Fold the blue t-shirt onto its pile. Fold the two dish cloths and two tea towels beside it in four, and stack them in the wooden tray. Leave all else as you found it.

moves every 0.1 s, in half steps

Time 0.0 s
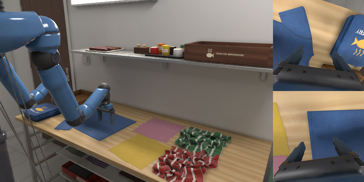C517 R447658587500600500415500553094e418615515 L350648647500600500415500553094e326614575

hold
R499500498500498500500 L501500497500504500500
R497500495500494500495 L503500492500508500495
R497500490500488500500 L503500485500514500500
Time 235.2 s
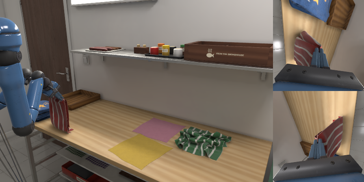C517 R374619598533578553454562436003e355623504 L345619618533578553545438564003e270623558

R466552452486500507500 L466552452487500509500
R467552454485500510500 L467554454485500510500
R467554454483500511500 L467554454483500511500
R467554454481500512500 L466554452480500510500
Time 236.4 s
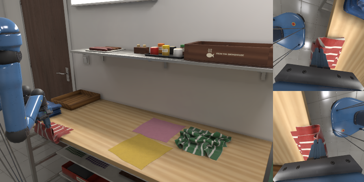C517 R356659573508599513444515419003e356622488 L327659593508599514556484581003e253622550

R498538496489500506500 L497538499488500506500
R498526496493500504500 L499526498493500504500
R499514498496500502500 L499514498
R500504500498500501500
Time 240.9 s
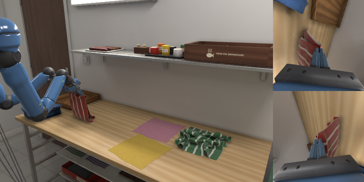C517 R397624632535576555456565438003e363616532 L368624652535576555544435561003e293615577

R467550454493500504500 L467550454493500504500
R467550454495500503500 L467550454496500505500
R466548452495500503500 L466548452496500505500
R468548451495500503500 L468548451495500503500
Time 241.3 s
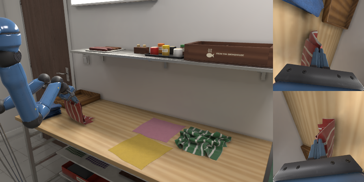C517 R390635622533579552454561436003e359620520 L361635642532579552546439564003e283620569

R469550453495500503500 L469550453495500503500
R468552456 L468552456
R471552457497500504500 L469552458496500502500
R470550455497500504500 L471552457496500502500
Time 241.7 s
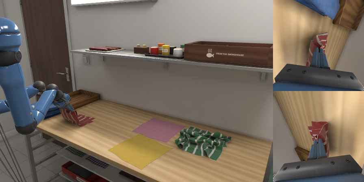C517 R383647612531581550453559434003e357622508 L354647632531581550547441566003e273622561

R470550455496500502500 L471550457496500502500
R471554457496500502500 L471552457
R472554458496500502500 L472554458496500502500
R473554460495500503500 L472556458496500502500
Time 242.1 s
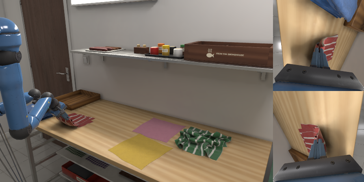C517 R377659602530583548452556433003e356623496 L348659622530583548548444567003e263623555

R474552464495500503500 L474552464495500503500
R484534477 L484532479
L495510494
hold
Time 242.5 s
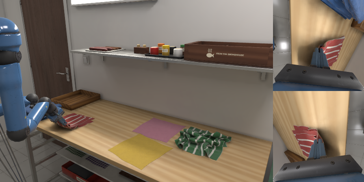C517 R374665598529584546452555432003e355623491 L345665618529584546549446568003e258622552

L500500500
hold
hold
hold
L499498498
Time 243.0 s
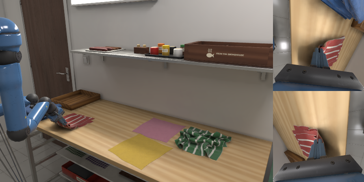C517 R374665598529584546451555432003e356623491 L345665618529584546549446568003e258622552

hold
hold
hold
R492518488498500501500 L492516488498500501500
R486534478496500502500 L486532478496500502500
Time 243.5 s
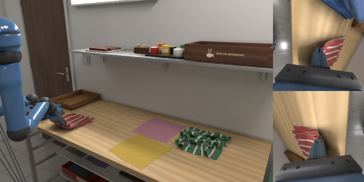C517 R373666597529584546451554431003e356622491 L344666617529584546549446569003e258622551

R486532478496500502500 L487532480
R490522485 L491522487498500501500
R494512492499500503500 L495512494
hold
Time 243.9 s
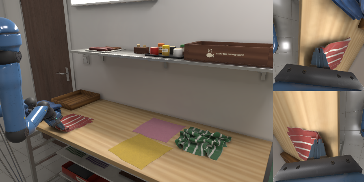C517 R371672594528585544451552431003e356622488 L342672614528585544549447569003e255622550

hold
hold
R500500500500500500510 L499500498500500500510
R500502500500500500508 L499502498500500500507
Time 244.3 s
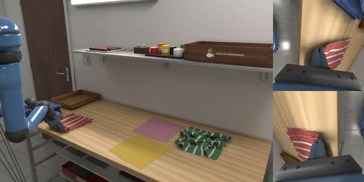C517 R371672594527585544450552430003e356622488 L342672614528585544549448570003e255622550

hold
R500502500500500500514 L500502500500500500506
R499502498 L499502498
hold
